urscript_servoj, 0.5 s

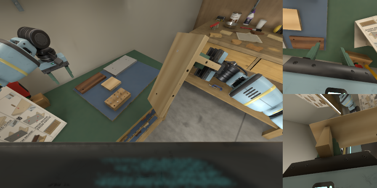R joints 56 52 -48 96 1 67 15, 422 -174 389, -17 89 43, -37 35 -86, 18. L joints 78 50 -55 76 71 -105 -116, 525 415 202, 0 1 -100, -70 72 0, 64. Torso joints 513. Base. Head 0 50. Camera 95 1 584, 64 0 -77, 0 -100 0
servoj([0.9763, 0.9143, -0.8404, 1.6759, 0.0100, 1.1664, 0.2660]) # right
rq_move(214) # right
servoj([1.3634, 0.8646, -0.9554, 1.3329, 1.2478, -1.8351, -2.0193]) # left
rq_move(107) # left
set_torso([0.513])
set_base([0.000, 0.000, 0.0000])
set_head([-0.0010, 0.8727])

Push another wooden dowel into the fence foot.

servoj([0.9727, 0.9097, -0.8385, 1.6735, 0.0177, 1.1658, 0.2643]) # right
rq_move(255) # right
servoj([1.3637, 0.8619, -0.9567, 1.3283, 1.2464, -1.8347, -2.0212]) # left
set_base([0.030, -0.049, 0.0928])
